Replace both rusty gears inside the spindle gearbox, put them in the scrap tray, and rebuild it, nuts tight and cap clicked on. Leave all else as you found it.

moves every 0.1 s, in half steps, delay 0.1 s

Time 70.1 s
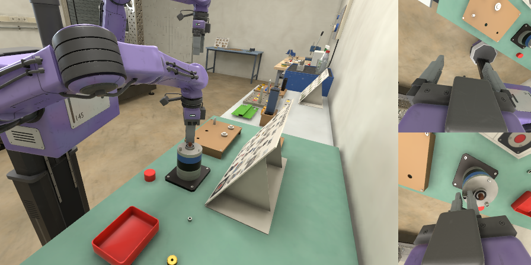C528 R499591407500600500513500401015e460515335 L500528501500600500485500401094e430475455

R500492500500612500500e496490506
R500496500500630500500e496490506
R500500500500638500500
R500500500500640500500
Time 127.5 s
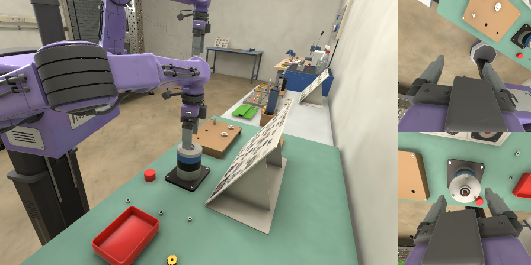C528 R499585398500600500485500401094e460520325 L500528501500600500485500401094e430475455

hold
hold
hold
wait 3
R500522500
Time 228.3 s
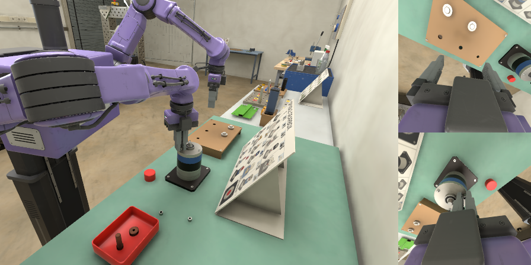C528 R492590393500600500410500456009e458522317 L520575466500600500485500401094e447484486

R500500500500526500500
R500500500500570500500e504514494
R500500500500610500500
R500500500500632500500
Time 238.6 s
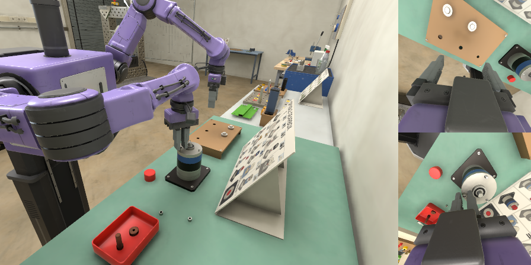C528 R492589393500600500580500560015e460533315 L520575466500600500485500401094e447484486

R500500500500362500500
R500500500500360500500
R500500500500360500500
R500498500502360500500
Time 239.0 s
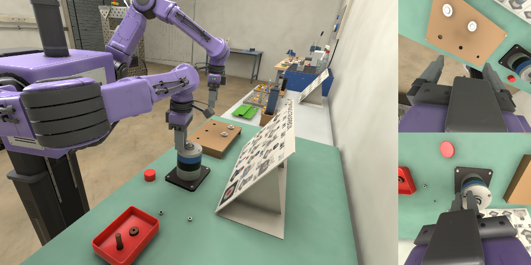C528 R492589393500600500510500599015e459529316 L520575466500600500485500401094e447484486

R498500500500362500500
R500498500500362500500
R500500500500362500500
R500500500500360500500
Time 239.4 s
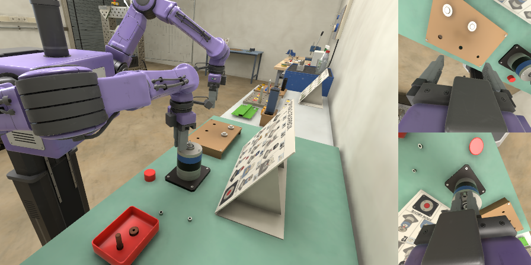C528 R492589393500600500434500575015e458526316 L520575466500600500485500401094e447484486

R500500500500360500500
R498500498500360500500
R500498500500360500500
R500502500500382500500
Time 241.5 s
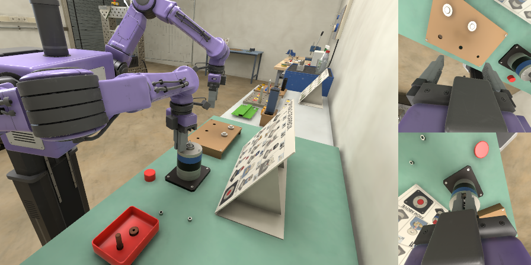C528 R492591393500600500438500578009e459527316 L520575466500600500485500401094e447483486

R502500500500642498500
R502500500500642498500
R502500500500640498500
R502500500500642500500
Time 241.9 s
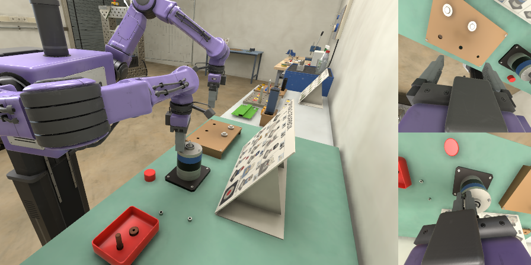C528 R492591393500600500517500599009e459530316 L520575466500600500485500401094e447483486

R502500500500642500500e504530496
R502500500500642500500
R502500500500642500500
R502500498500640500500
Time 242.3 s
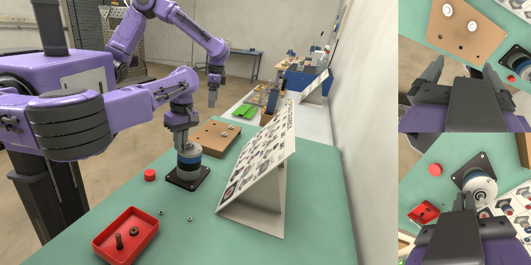C528 R492591393500600500585500553009e460534315 L520575466500600500485500401094e447483486

R502500498500642500500
R502500498500642500500
R500500498500616500500
R500500498500572500500
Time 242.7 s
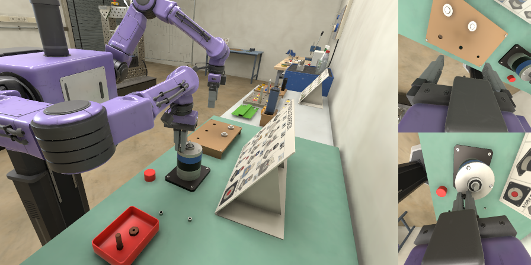C528 R492591393500600500596500473009e460539315 L520575466500600500485500401094e447483486

hold
hold
hold
hold
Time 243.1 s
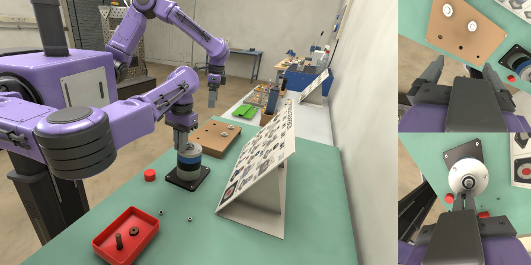C528 R492591393500600500583500444009e461541315 L520575466500600500485500401094e447483486

R500500500500498500510
R500500500500498500506
R500500500
hold
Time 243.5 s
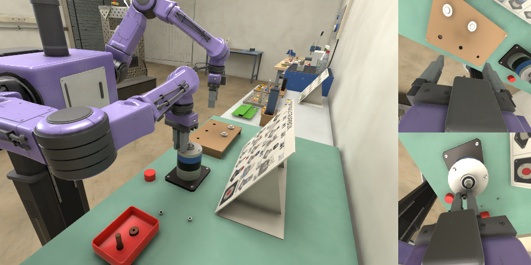C528 R492591393500600500583500444015e461541315 L520575466500600500485500401094e447483486

R500496500
R500490500
R500488500500476500500
R500490500500432500500
R500496500500392500500
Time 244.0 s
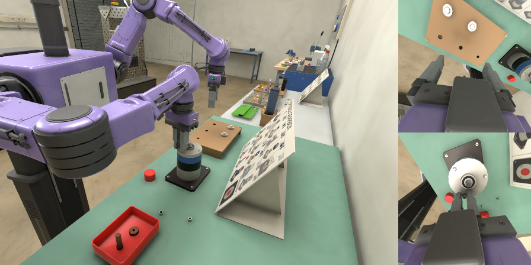C528 R492590393500600500585500447015e461540315 L520575466500600500485500401094e447483486

R500498500500370500500
R498500500500364500500
R500500500500362500500
R500500500500360500500
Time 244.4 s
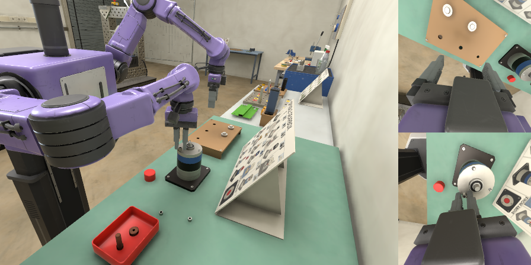C528 R492589393500600500599500513015e460535315 L520575466500600500485500401094e447483486

R500500500500360500500
R500498500500360500500
R498500498500362500500
R500498498500362500500
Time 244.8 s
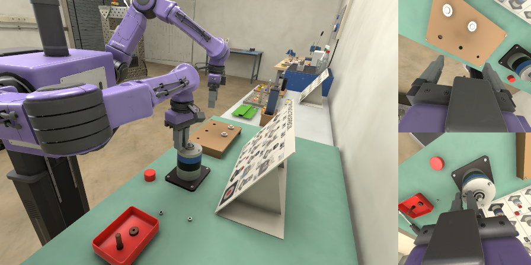C528 R492589393500600500558500582015e460531316 L520575466500600500485500401094e447483486

R498500498500362500500
R500498500502360500500
R500500500500360500500
R500500500500360500500
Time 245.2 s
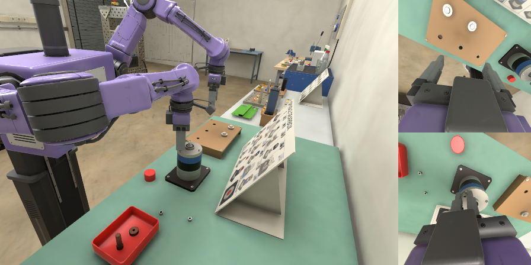C528 R492589393500600500480500598015e459527316 L520575466500600500485500401094e447483486

R500500500500362500500
R500500500500362500500
R500498500500362500500e498492502
R500500500500360500500
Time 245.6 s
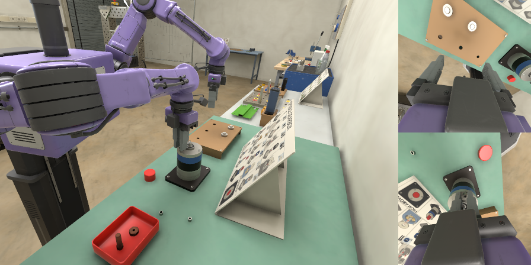C528 R492589393500600500414500552015e458524317 L520575466500600500485500401094e447483486

R500500500500360500500
R500504500500380500500
R500508500500418500500
R498512500500456502500
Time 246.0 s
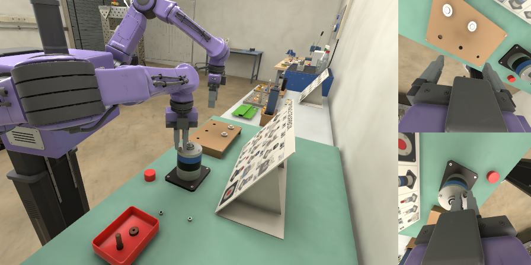C528 R492589393500600500403500474015e458523317 L520575466500600500485500401094e447483486

hold
R500504500500494500485
hold
hold
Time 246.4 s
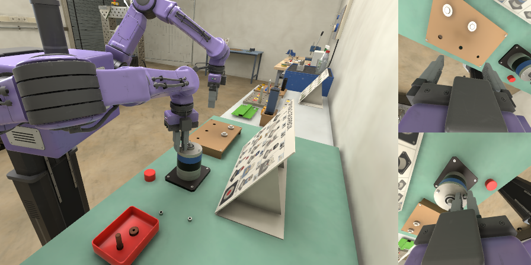C528 R492591393500600500410500456013e458523317 L520575466500600500485500401094e447483486

hold
R500500500500526500500
R500500500500570500500
R500500500500610500500
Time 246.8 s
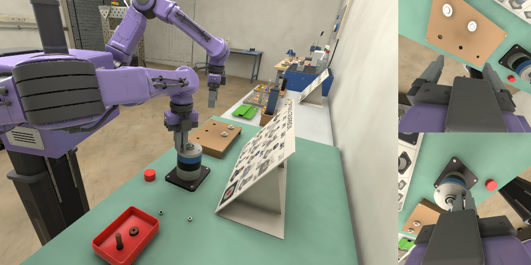C528 R492591393500600500409500458009e458523317 L520575466500600500485500401094e447483486

R500500500500632500500
R500500500500640500500
R502500500500642500500
R502500500500642500500
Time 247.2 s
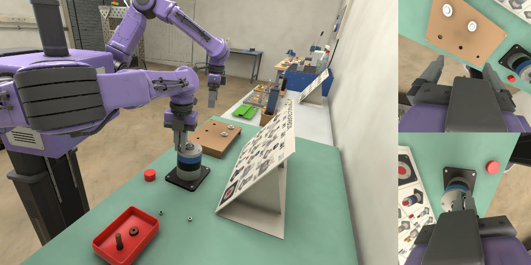C528 R492591393500600500404500527009e458525317 L520575466500600500485500401094e447483486

R502500500500642500500
R502500500500642500500e504524494
R502500500500642500500
R502500500500640498500
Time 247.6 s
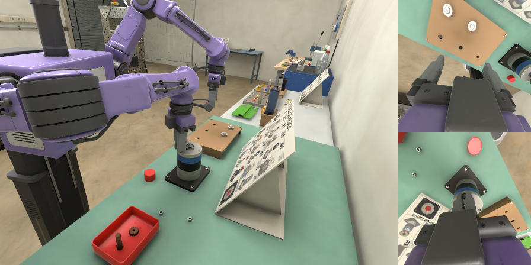C528 R491591393500600500456500590009e459527316 L520575466500600500485500401094e447483486

R502500500500640498500
R502500500500642498500
R502500500500642500500
R502500500500642500500
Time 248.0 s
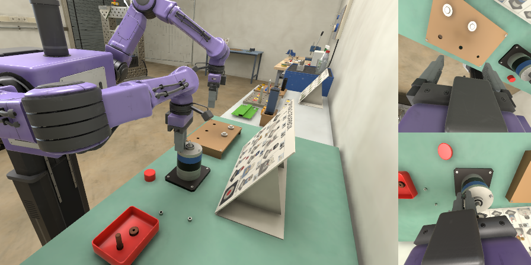C528 R491591393500600500537500593009e460531315 L520575466500600500485500401094e447483486

R502500498500642500500
R502500498500642500500
R502500498500642500500
R502500498500642500500
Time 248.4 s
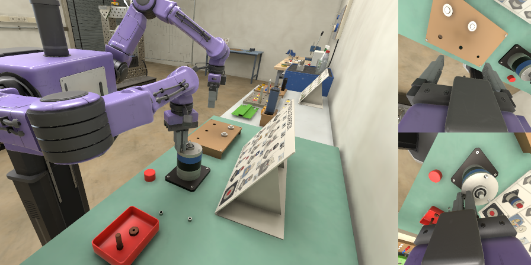C528 R492591393500600500594500535009e460535315 L520575466500600500485500401094e447483486

R502500498500640500500
R500500498500616500500
R500500498500572500500
hold
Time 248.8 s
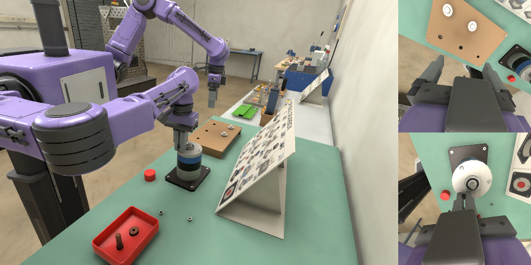C528 R492591393500600500590500456009e461540315 L520575466500600500485500401094e447483486

hold
hold
hold
R500500498500500500510
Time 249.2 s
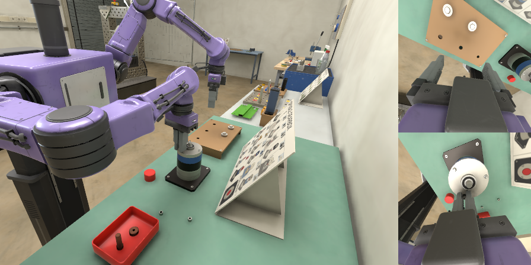C528 R492591393500600500583500444009e461540315 L520575466500600500485500401094e447483486

R500500498500500500506
hold
hold
R500496502
R500488502
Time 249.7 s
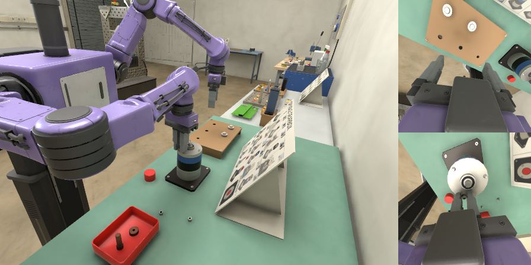C528 R492591393500600500583500444015e461540315 L520575466500600500485500401094e447483486

R500486500500474500500
R500490500500430500500
R498496500500392500500
R500498500500370500500
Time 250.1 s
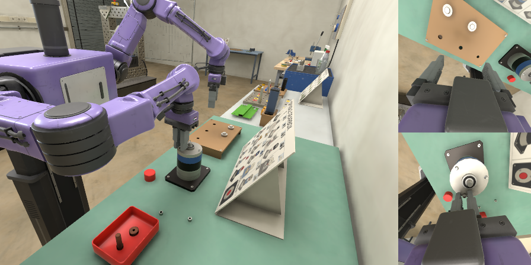C528 R492589393500600500590500457015e460539315 L520575466500600500485500401094e447483486

R500500500500364500500e498478502
R500500500500362500500
R500500500500360500500
R500500500500360500500
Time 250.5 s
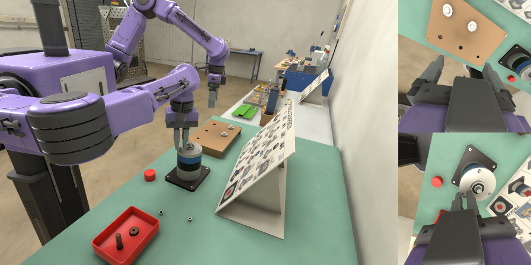C528 R492589393500600500595500533015e460534315 L520575466500600500485500401094e447483486

R498500500500360500500
R500498500500362500500
R500498500500362500500
R500500498500362500500
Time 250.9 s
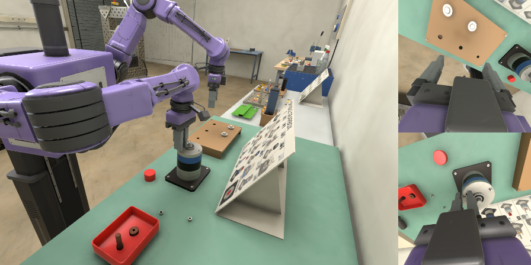C528 R492589393500600500549500587015e459530316 L520575466500600500485500401094e447483486

R500500498502360500500
R500500500502360500500
R500498500502360500500
R500498500500362500500
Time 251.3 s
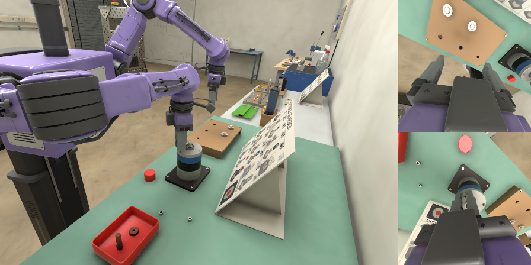C528 R492589393500600500460500592015e459527316 L520575466500600500485500401094e447483486

R498500500500362500500
R500500500500362500500
R500500500500360500500
R500500500500360500500
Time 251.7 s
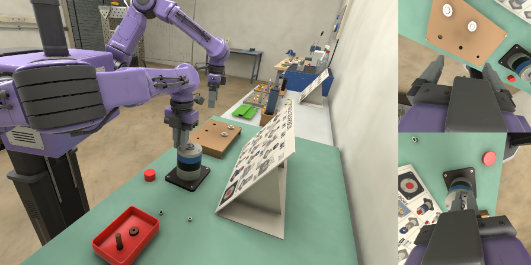C528 R492589393500600500406500533015e458524317 L520575466500600500485500401094e447483486

R500502500500380500500
R498510500500418500500
R500512500500456500500
R500510500500482500500e504514498
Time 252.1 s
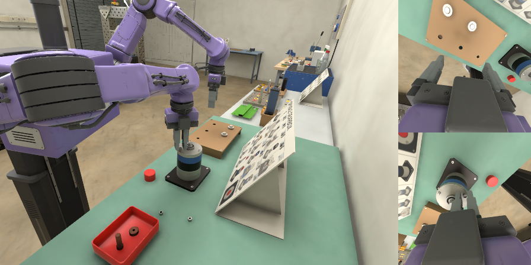C528 R492590393500600500407500463015e458522317 L520575466500600500485500401094e447483486

R500504500500494500485e502510498
hold
R500500500
hold
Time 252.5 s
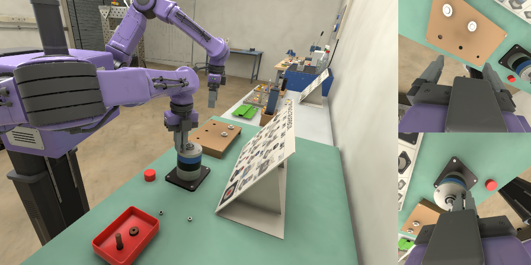C528 R492591393500600500410500455009e458523317 L520575466500600500485500401094e447483486

R500500500500526500500
R500500500500572500500
R500500500500616500500
R500500500500638500500
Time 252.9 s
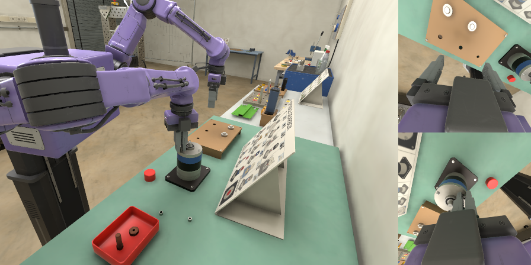C528 R492591393500600500405500469009e458524317 L520575466500600500485500401094e447483486

R500500500500646500500
R502500500500646498500
R502500500500648498500
R502500500500648498500
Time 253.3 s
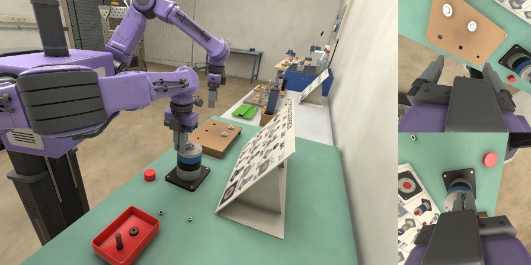C528 R492591393500600500413500550009e459526317 L520575466500600500485500401094e447483486

R502500500500648500500
R502500500500646500500
R502500500500648500500e504526494
R502500500500648500500
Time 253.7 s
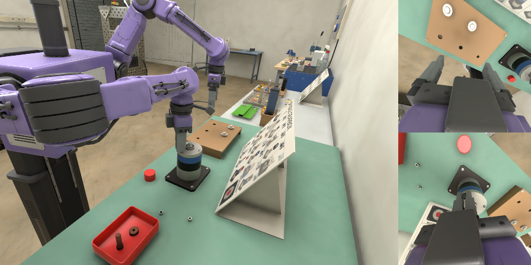C528 R492591393500600500482500598009e459529316 L520575466500600500485500401094e447483486

R502500500500648500500
R502500500500648500500
R502500500500648498500
R502500500500646500500
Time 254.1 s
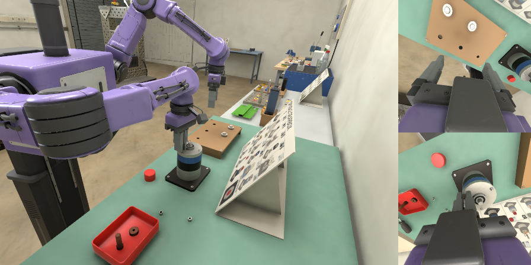C528 R492591393500600500564500577009e460533315 L520575466500600500485500401094e447483486

R502500498500640500500
R502500498500632500500
R502500498500616500500
R500500498500600500500
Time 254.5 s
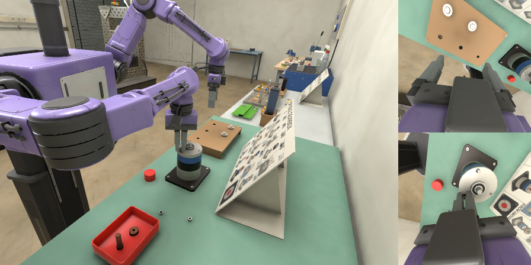C528 R492591393500600500599500514009e460537315 L520575466500600500485500401094e447483486

R500500498500582500500
R500500500500564500500
R500500500500544500500
R500500500500526500500
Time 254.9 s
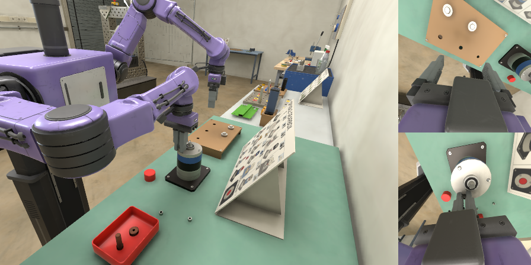C528 R492591393500600500589500454009e460540315 L520575466500600500485500401094e447483486

hold
hold
hold
R502500500500502500510
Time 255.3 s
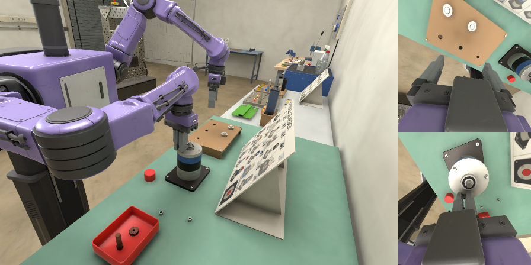C528 R492591393500600500584500445009e461541315 L520575466500600500485500401094e447483486

R502500500500502500505
R500498500
R498492500
R498486500500492500500
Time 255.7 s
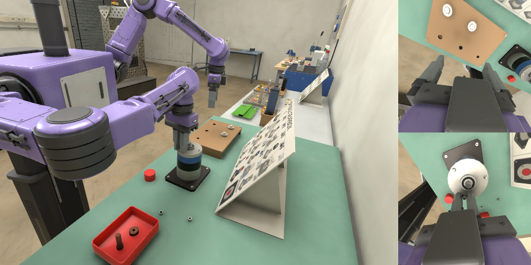C528 R492591393500600500583500444014e461541315 L520575466500600500485500401094e447483486

R500486500500456500500
R500492500500412500500
R500498500500382500500
R500500500500370500500
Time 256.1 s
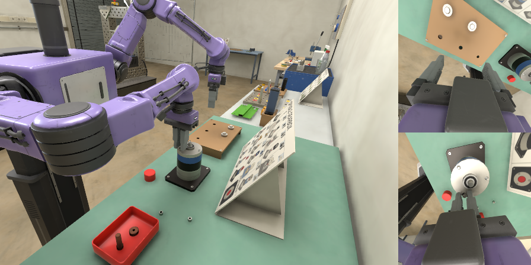C528 R492589393500600500590500456014e460538315 L520575466500600500485500401094e447483486

R500500500500366500500
R500500500500366500500
R500498500500366500500
R500500500500366500500
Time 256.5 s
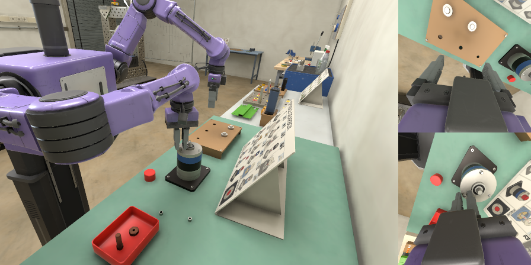C528 R492589393500600500595500530014e460534315 L520575466500600500485500401094e447483486

R500498500500364500500e496484498
R498500498500364500500
R500498498500366500500
R500500500500366500500
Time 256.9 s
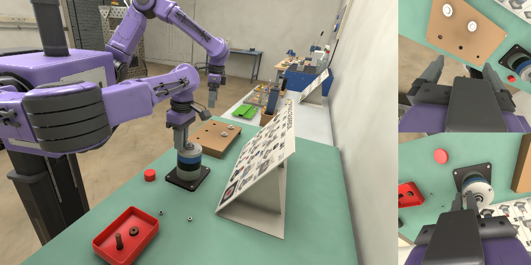C528 R492589393500600500536500593014e459530316 L520575466500600500485500401094e447483486

R500500500500366500500
R500500500502366500500
R500508500500370500500
R500512500502382500500
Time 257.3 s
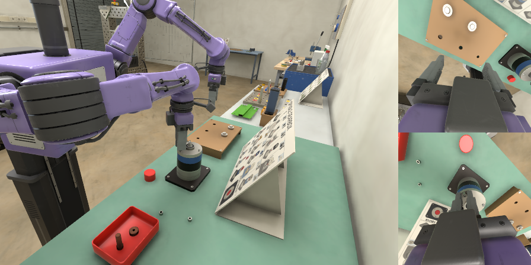C528 R492589393500600500458500591014e459527316 L520575466500600500485500401094e447483486

R500514500500420500500
R500508500500458500486
hold
hold
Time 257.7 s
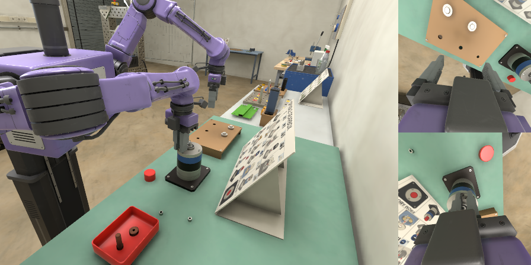C528 R492591393500600500417500556010e459526317 L520575466500600500485500401094e447483486

hold
R500500498500506500500
R500500498500530500500
R500500498500560500500
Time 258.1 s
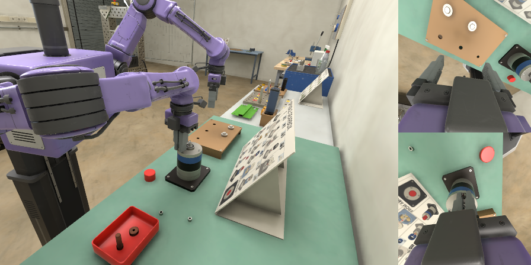C528 R492591393500600500417500556009e459526317 L520575466500600500485500401094e447483486

R500500498500580500500
R500500500500584500500
R502500500500560500500
hold
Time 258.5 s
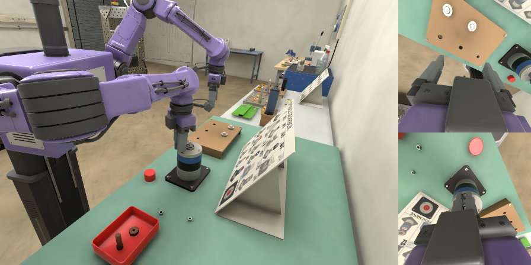C528 R492591393500600500448500585010e459527316 L520575466500600500485500401094e447483486

hold
hold
hold
R500500500500502498510
R500500500500502498504
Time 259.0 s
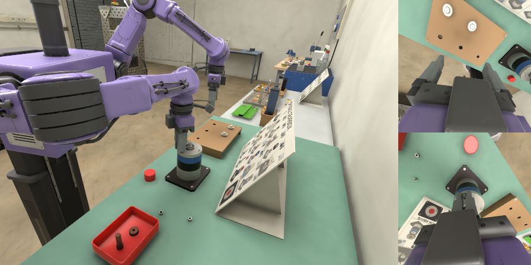C528 R492591393499600500455500589010e459528316 L520575466500600500485500401094e447483486

R500500500
hold
R500484498500498500500
R498458492500496500500
